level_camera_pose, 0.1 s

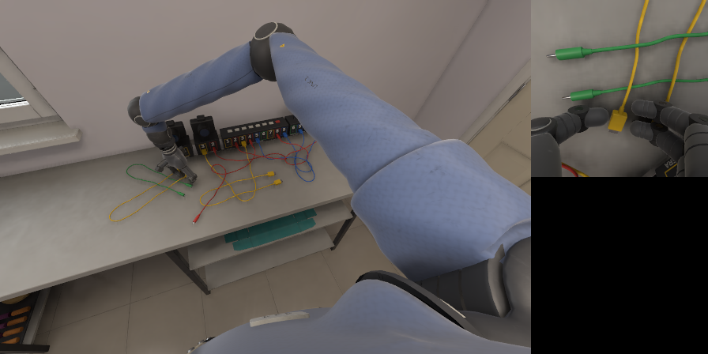R -358 700 610, 3 99 12, -81 -4 58, 28, tips 0 -26 159, 15 25 160, -15 25 160. Base. Head -19 49. Camera 709, 0 76 65, 100 0 0
R410675402503599512419496558028t500500500i500500500m500500500 B500500500 E500500

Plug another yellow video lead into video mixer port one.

R410676402503599512419496558028
